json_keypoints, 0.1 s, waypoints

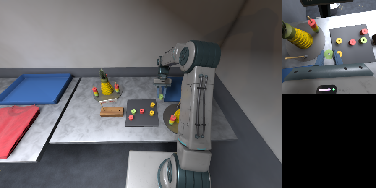R 507 35 134, -50 -1 -87, -1 100 0, 29. Base. Camera 2 153 716, 67 3 -75, 4 -100 0
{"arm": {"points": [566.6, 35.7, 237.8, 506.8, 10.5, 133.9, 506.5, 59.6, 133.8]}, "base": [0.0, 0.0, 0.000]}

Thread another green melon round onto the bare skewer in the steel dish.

{"arm": {"points": [567.9, -13.9, 258.2, 508.7, -35.3, 154.0, 508.4, 5.5, 153.8]}, "base": [0.3, 0.0, 0.001]}
